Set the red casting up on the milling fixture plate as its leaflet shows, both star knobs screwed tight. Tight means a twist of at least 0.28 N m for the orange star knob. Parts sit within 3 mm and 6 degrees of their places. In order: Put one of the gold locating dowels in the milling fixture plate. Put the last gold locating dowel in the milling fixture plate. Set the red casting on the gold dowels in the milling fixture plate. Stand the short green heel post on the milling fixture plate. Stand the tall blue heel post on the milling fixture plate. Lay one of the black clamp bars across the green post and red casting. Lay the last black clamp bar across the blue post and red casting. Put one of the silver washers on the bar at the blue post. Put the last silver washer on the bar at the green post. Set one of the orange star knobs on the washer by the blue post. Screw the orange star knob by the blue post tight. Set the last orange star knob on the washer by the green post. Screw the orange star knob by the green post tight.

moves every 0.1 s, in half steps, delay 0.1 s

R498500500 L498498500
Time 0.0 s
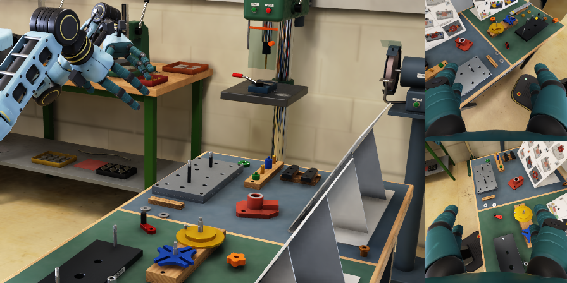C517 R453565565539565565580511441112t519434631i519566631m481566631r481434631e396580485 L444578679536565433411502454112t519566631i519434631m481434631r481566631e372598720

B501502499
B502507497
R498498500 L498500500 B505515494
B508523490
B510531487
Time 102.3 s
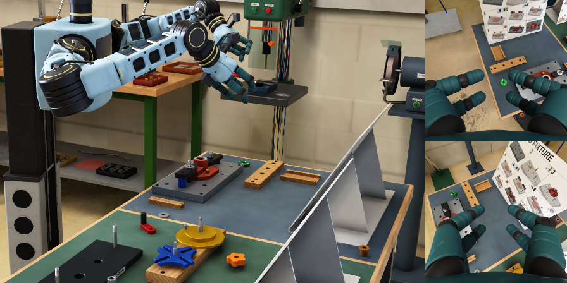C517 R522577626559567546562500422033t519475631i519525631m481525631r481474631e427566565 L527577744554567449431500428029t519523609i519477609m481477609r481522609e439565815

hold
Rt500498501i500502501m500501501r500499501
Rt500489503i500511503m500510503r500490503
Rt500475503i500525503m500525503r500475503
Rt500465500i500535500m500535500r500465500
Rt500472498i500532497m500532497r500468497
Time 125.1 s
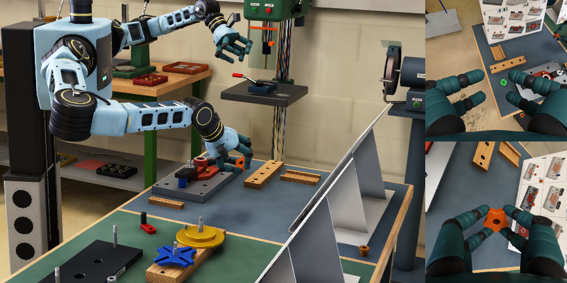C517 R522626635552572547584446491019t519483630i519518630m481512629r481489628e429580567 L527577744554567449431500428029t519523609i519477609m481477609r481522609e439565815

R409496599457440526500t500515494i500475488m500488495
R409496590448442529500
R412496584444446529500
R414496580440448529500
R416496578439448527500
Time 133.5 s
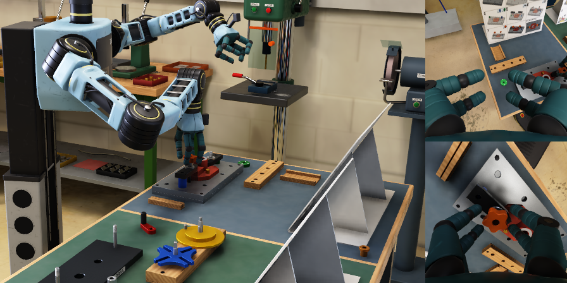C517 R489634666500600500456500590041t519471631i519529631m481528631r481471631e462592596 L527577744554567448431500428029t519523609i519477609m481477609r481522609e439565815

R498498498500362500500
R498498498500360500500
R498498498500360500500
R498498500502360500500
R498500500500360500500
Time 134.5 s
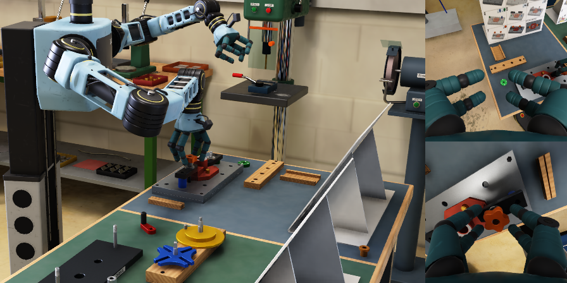C517 R489634666500600499429499429041t519471631i519529631m481528631r481471631e465584594 L527577744554567449431500428029t519523609i519477609m481477609r481522609e439565815

R498500498500360500500
R498500498500360500500
R498498500500360500500
R498498498500360500500e506476498
R498498498500360500500
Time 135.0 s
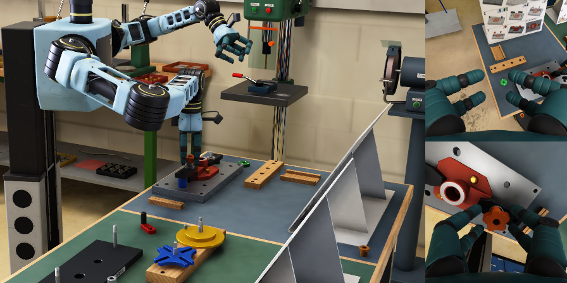C517 R489634666500600499517499402041t519471631i519529631m481528631r481471631e466581593 L527577744554567449431500428029t519523609i519477609m481477609r481522609e439565815

R498500498500360502500
R498500498500360502500
R498500498502360500500
R498498498502358500500t499505500i500494500m500494500r500506500
R496498498500356500500t499512500i500488500m500488500r500512500
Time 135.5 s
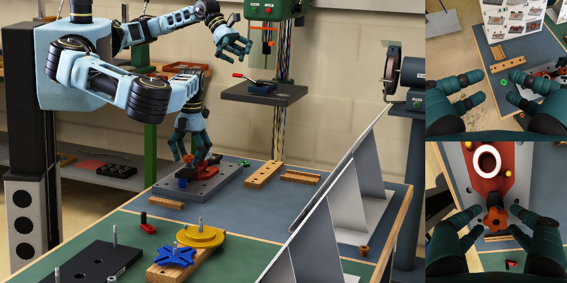C517 R489634666500600500591500458041t519471631i519529631m481528631r481471631e467577593 L527577744554567449431500428029t519523609i519477609m481477609r481522609e439565815

R498498500500360500500i500488500m500488500r500512500
R498500500500396500500t500503500i500494499m500495499r500506499
R498500498500446500500t500511496i500481492m500481493r500519493
R500500496500520500500t500521489i500467480m500468481r500533481
R498500496500580500500t500525487i500464477m500466478r500536478
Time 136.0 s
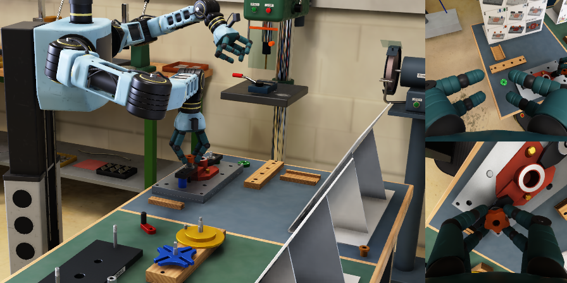C517 R489634666500600500593500537020t519481631i519518631m481516630r481482630e467575593 L527577744554567448431500428029t519523609i519477609m481477609r481522609e439565815

R498498498500622500500t500519491i500470483m500475486r500524487
R496496498500642500500t499521490i500467480m500471482r500527483
R494496498500648500500t498517491i500466477m500469479r500530479
R494496498500650500500t498518490i500464475m500467477r500532477
R494496498500650500500
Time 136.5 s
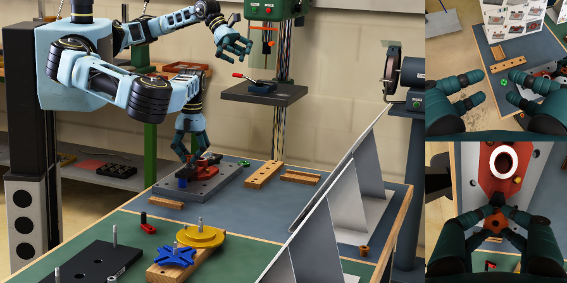C517 R490635666500600500595500468008t520489627i519514629m481512628r481489628e467577593 L528577744554567449431500428029t519523609i519477609m481477609r481522609e439565815

R494496498500650498500i500465476m500468478r500531478
R494496500500650498500t498516491i500466477m500469479r500530479
R494496502502650498500t498509495i500468479m500471480r500530480
R494496502502650498500t498505497i500471482m500474483r500527483e498510504
R494496502500650498500t498504499i500474485m500477486r500525486
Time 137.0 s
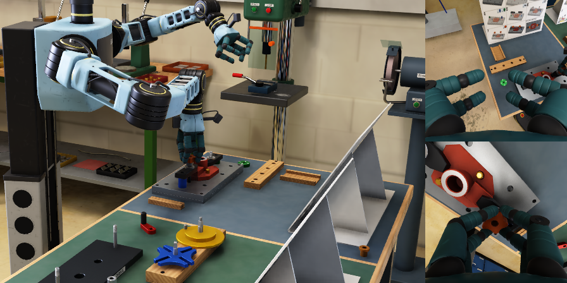C517 R490635665500600499523499403000t520496624i519513629m481510628r481488628e466580593 L528577744554567449431500428029t519523609i519477609m481477609r481522609e439565815

R496496504500650500500t498502499i500475486m500478487r500523487
R496496504500648500500i500476487m500479488r500523488
R498496504500648498500t498501499i500478488m500481489r500521489
R498496504500650498500t498500500i500479489m500482490r500520490
R500496504500650498500i500480489m500483491
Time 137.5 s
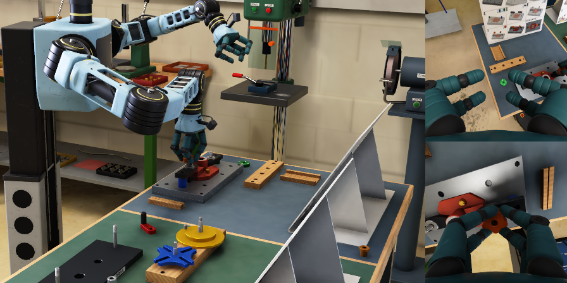C517 R489635665499600500430500429001t520495625i519513629m481511628r481487628e465583593 L527577744554567449431500428029t519523609i519477609m481477609r481522609e439565815

R500496504500650500500
R502496502500650500500
R502496502500650500500r500520490
R502496500498650500500
R502496500500650500500
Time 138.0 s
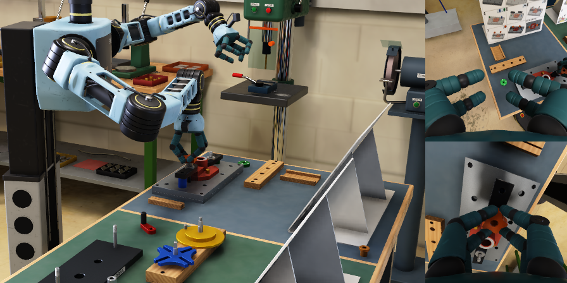C517 R488635666500600500402500521001t520495625i519513629m481511628r481487629e464588594 L527577744554567449431500428029t519523609i519477609m481477609r481522609e439565815

R502496498500650500500
R502498496500644500500t499500500i500481490m500484491r500519491
R502496496500606500500t499494502i500488494m500491495r500511495
R502496496500562500500t499485505i500503500m500506501r500497500
R500496494t499478506i500514502m500516503r500486502
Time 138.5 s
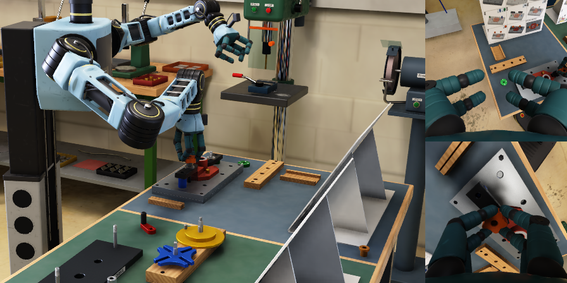C517 R489635667500600500461500592002t520495625i519513629m481511628r481487629e462592596 L527577744554567448431500428029t519523609i519477609m481477609r481522609e439565815

R500498492500510500500t499476506i500517502m500518503r500484502
Rt498474505i500515502r500483502
Rt498473505i500507501m500507501r500483502
Rt497473504r500483502
Rt497478502r500482502
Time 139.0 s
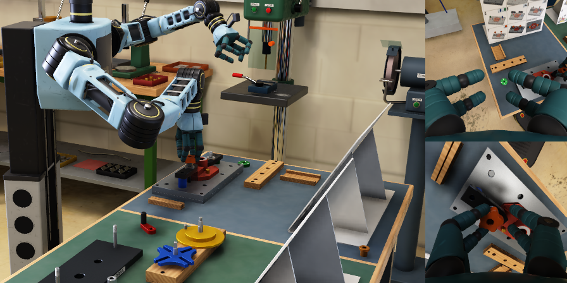C517 R489634668500600500471500596034t521478630i519528631m481528631r481479630e462593596 L527577745554567448431500428029t519523609i519477609m481477609r481522609e439565815

R498500496500494500500t499500500r500497500
R496498504500456500500t500510500r500504500
R498498504500412500500t500512499r500507500
R498498500500376500500
R500500496500360500500
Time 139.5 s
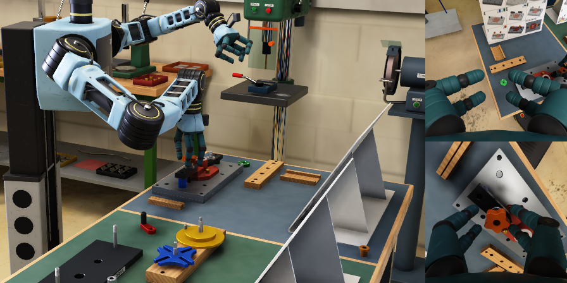C517 R489635666500600500455500589044t518468632i519529631m481528631r481468632e462592595 L527577744554567448431500428029t519523609i519477609m481477609r481522609e439565815

R500500494500354500500
R500498496500354500500
R498498498500352500500
R496498500500352500500
R498498500500352500500
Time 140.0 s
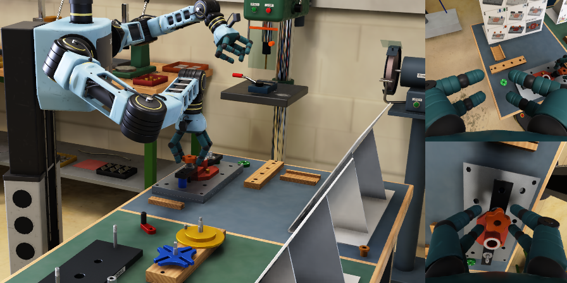C517 R489635666500600500401500513042t518471631i519529631m481529631r481471632e464587594 L527577744554567449431500428029t519523609i519477609m481477609r481522609e439565815

R498500498500354500500
R498500498500354500500
R498500498502354500500
R498498498502352500500
R498498498500352500500
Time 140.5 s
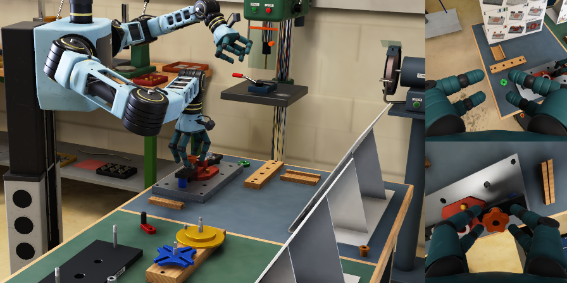C517 R489635666500600500436500423042t518471631i519529631m481529631r481471632e465583594 L527577744554567449431500428029t519523609i519477609m481477609r481522609e439565815

R498498498500352500500
R498498498500352500500
R498500498500352500500
R498498498502352500500
R496500498500354500500
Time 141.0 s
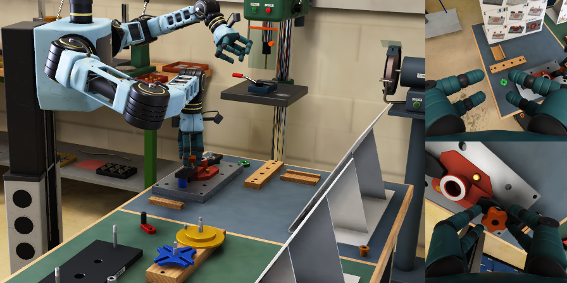C517 R490635666500600499531500405042t518471631i519529631m481529631r481471632e466580593 L527577744554567449431500428029t519523609i519477609m481477609r481522609e439565815

R498498498500354500500
R498500500500352500500
R498500500500352500500
R498498500500352500500
R498498498500352502500t500506500i500494500m500494500r500507500
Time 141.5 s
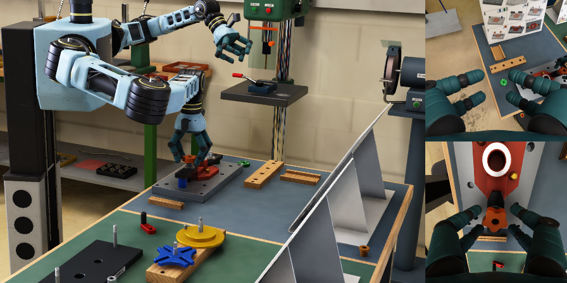C517 R489635666500600500597500476042t518471631i519529631m481529631r481471632e467577593 L527577744554567449431500428029t519523609i519477609m481477609r481522609e439565815

R498498498500352502500t500512500i500488500m500487500r500513500e504480498
R498498498500358502500t500512500i500488500
R498500498500394500500t500503499i500494498m500494498r500506498
R500500498500446500500t500509496i500484493m500484493r500517492
R500500498500520500500t500519490i500469482m500471483r500530482
